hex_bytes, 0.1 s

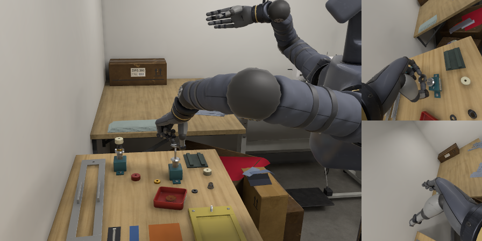R 118 84 1347, -96 17 -20, -20 4 98, 96, tips 15 -12 123, 21 106 124, 4 106 125, -13 107 122, -28 104 102. L -14 442 1020, -2 100 4, 52 5 -85, 14, tips 18 -26 106, 17 -65 108, 6 -44 66, -10 -41 59, -21 -41 54. Base. Camera 545, 0 33 94, 100 -1 0

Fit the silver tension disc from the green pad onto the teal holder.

8008008008008008000008008008008008008008008008008008008008008008008007FB80E800800800E58800800800800800800800800800800800800800800800800800800
